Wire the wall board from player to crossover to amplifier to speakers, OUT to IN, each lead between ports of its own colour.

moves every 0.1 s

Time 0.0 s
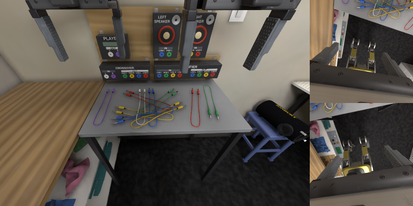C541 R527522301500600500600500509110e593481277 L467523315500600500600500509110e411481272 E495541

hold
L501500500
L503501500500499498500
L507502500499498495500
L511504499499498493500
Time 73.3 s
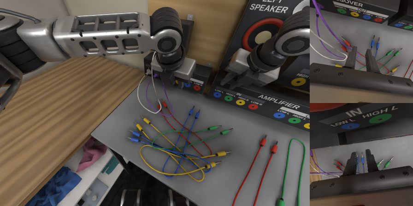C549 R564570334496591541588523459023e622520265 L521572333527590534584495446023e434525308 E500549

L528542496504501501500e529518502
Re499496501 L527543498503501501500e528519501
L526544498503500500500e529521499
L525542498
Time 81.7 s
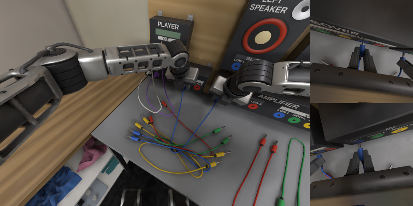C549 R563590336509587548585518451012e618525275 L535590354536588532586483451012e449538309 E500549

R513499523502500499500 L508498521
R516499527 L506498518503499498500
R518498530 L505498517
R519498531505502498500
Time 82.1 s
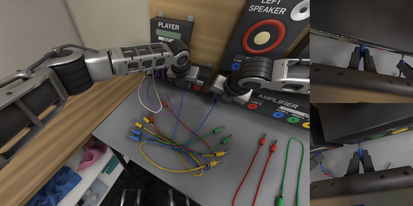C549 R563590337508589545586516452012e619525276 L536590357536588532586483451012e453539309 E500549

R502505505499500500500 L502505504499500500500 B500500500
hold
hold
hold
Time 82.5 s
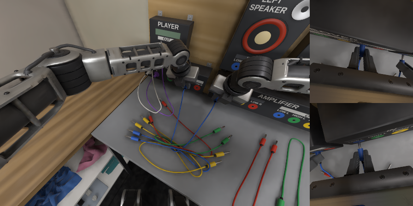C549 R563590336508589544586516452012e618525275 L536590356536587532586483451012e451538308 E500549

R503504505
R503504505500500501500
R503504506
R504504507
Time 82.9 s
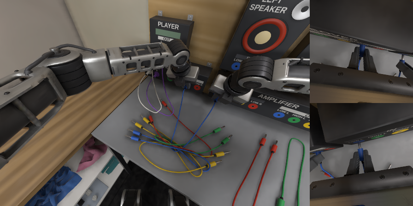C549 R563590336508589545586517452012e618525275 L536590356536587532586483451012e451538308 E500549

R506504511500500500500
R509503514
R512503519
R515503523
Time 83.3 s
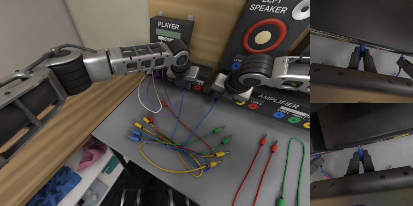C549 R565590339507590544586517452012e618525274 L536590356536587532586482451012e451538308 E500549

R512501519502501499500 L502505504
R510501516
R511500518503501498500
R512500519
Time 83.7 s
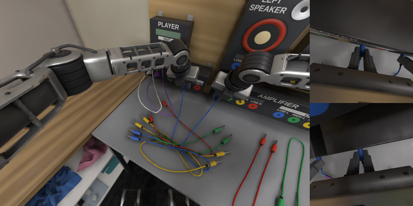C549 R565590340507590542586516452012e618525275 L536590356536587532586483451012e451539309 E500549

hold
hold
R508502512504501499500
R503504505503501499500
R502504503e499498501
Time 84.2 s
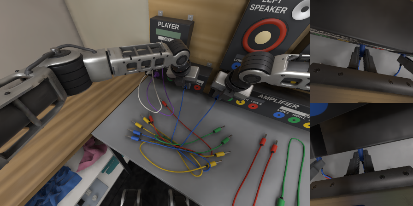C549 R565590340507590543586516452012e618526275 L536590356536588532586482451012e451538308 E500549

R502504503502500499511 L502505504500500501511
hold
hold
L500501499
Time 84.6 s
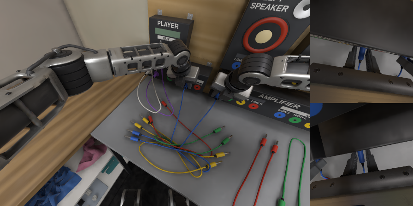C549 R565591340507589544586517452023e617525274 L536591356536588532586483451023e451538307 E500549

R500499499 L498498498
R499491495 L495490496
R498483491 L493481493
R498486493 L493477492500499500500
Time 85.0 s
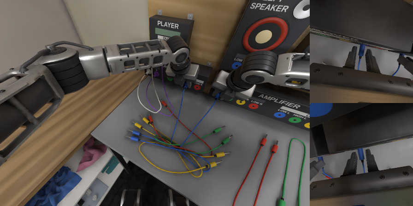C549 R565587338508589545586517452023e618524273 L534587355536588532586483451023e448536308 E500549

L493476493499498500500
L492468491499493499500e491481502
R499500500 L490459487498488498500e489475502
R490500498 L486455484498482498500e488473500
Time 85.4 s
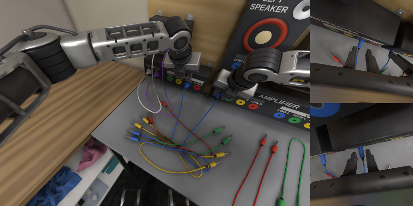C549 R564586337508589545586517452023e618523272 L531573350533588534590481460023e444529309 E500549

R479500495500500501477 L480458483497477498500e488475499
R466500489501500502500 L471466482496473496500e482480498
R457500483502500504500 L464476480495471495500e473484496
R453501478504500506500 L458489481494471494500
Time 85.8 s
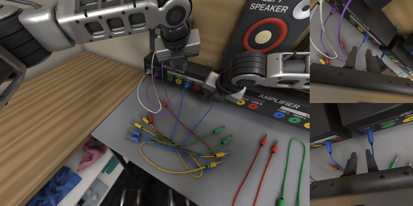C549 R551586333505589546586520452021e613523280 L519558342524588541597475498023e435519308 E500549

R454501475505500508500 L455501482493471493500
R456501473505500509500e483505519 L454510483493472491500
R456500471506500509500e479505522 L453514484494473490500
R457501470506501509500 L453515484494477490500
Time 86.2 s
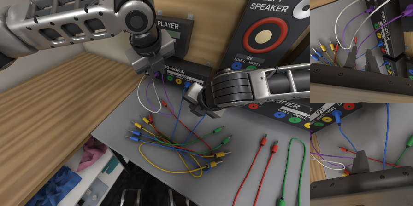C549 R531586321494584553582534455000e605525289 L499560335518589542585464539023e418522304 E500549

R457501470505500508500 L454514483495481490500
R457501471504498506500 L455514482497486492500
R457501471503496505500e455510527 L457512481498491495500
R457501470501489501500 L467509481498496497500e467504474
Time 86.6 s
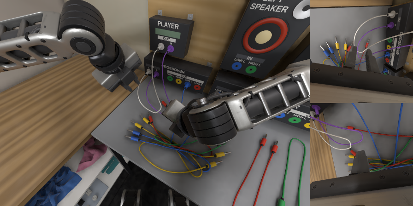C549 R513586308485580558579545459000e588531301 L479565327520589541569457558023e398529293 E500549

R457500470500482497500 L479505484499499499500
R458500471499476494500 L490502491
R459502471498471491500
R460501472499469489500
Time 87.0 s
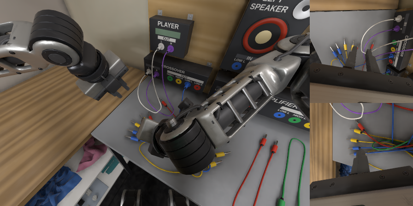C549 R494587295473582550592537488000e568531307 L474567322521589541568457559023e392529288 E500549

R461500473501469488500e456485505 Le501501501
R462500474503469487500e452484501
R461501473504470486500e450485499
R459501472505472487500e446487494
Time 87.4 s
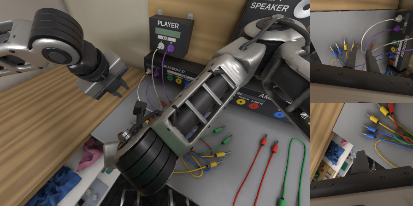C549 R477587284469587539593518533000e547524308 L474567323520589541568457559023e392529288 E500549

R458500475505475489500
R465501492505482491500
R475501510504489494500
R491501519502495497500
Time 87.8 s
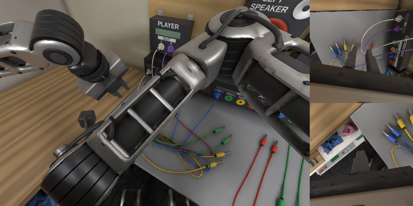C549 R462588280471588537581502558000e531521304 L474567323520589541568457559023e392529288 E500549

R504501520501498499500
R507500513
hold
hold
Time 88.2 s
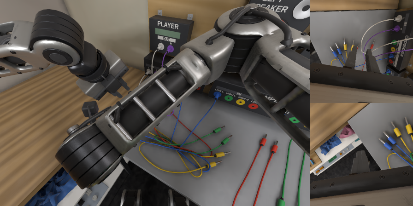C549 R464588285471588537580500560000e535521306 L474567323520589541568457559023e392529288 E500549

hold
B500500499
B500500491
B500500475
L501500500 B500500458
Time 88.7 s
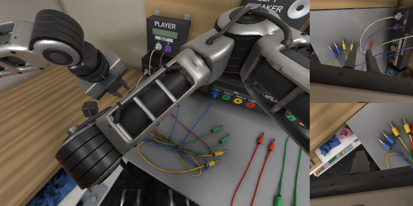C549 R464588285471588538580500560000e536521306 L474567323520589541568457559023e392529288 E500549

B500500444
L501500501 B500500436
R501500500 B500500434
L501500500 B500500438
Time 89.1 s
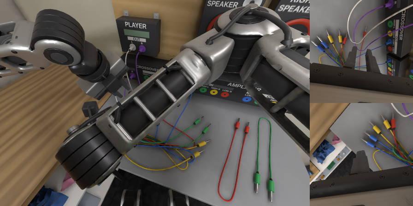C549 R464588285471588538580501560000e536521306 L474567323520589541568457559023e392529288 E500549

B500500446
B500500459
R499500500 L499500500 B500500475
hold
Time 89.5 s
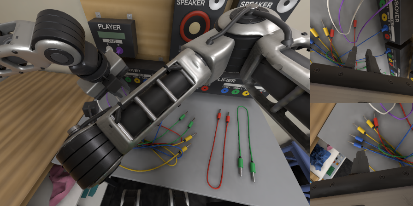C549 R464588285471588538580501560000e535521306 L474567323520589541568457559023e392529288 E500549

L498500499
hold
L500500500
hold
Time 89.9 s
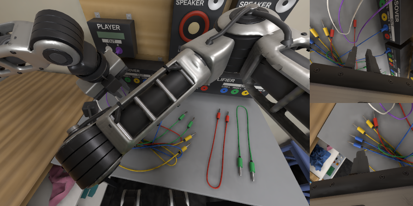C549 R464588285471588538580501560000e535521306 L474567323520589541568457559023e392529288 E500549

hold
R501500510 L500494506
R502501522 L500489515
R500507535499500499500 L499492529
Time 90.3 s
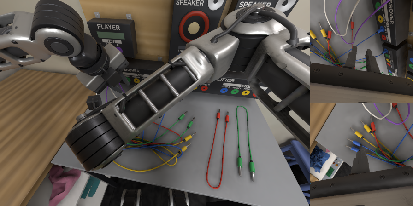C549 R464588291472588537580500560000e538521306 L474564327520589541568457559023e393528289 E500549

R497514545 L499498541
R497521548e513510503 L498503547500500499500
R498526543e508511502 L499505546
R498524532501500500500e503514501 L499506536
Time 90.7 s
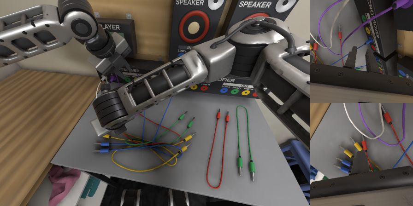C549 R463598310473589537580500560000e544525308 L473565346521589540568457560023e397530292 E500549

R499519520501500501520e502512501 L499505525
R500510509e501506500 L499503513
Re500502500
hold
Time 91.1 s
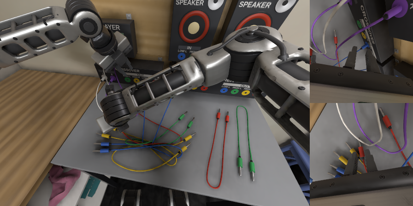C549 R462602314472588537580500560020e544528308 L473567351521589541568457559023e399530294 E500549

R500500500
hold
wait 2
R491503512497498497500
R484507522494497495500
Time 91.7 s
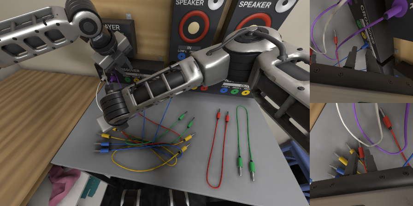C549 R461602316473589536580500561020e543529308 L473566351521589541568457559023e399530294 E500549

R488513516496498496500
R496517505
R500512500500500500500
R500505500
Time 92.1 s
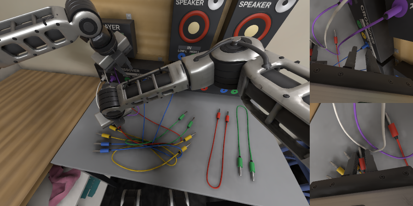C549 R458608320476592532578499562020e539533307 L473566351521589541568457559023e399530294 E500549

R500502498
R501501495
R505500491
R509500489
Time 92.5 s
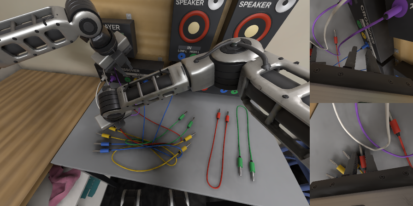C549 R459608318475592532579500562020e540533307 L473566351521589541568457559023e399530294 E500549

R510500489
R509501491
R505501495
R502501498
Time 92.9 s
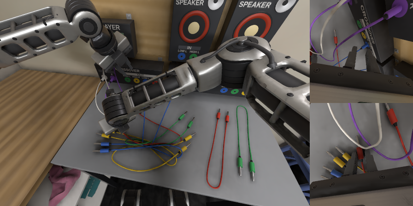C549 R462608315475591532579500562020e543533307 L473566351521589541568457559023e399530294 E500549

hold
hold
R500500500500500500480
hold
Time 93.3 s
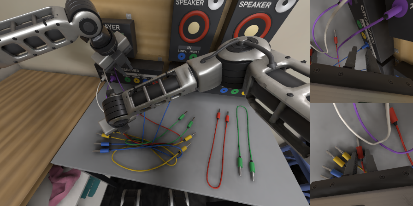C549 R463608314475592532579500562018e543533307 L473566351521589541568457559023e399530294 E500549

hold
hold
R501498498498502499500e499496500
R503495495496505497500e497492500
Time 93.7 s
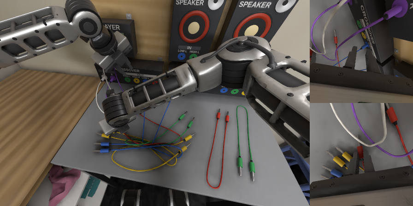C549 R463608314476592531579500561012e542532307 L473566351521589541568457559023e399530294 E500549

R506494491494508495500 Le500499500
R509494487491511494500
R510492484490512494500
R509491482489512494500
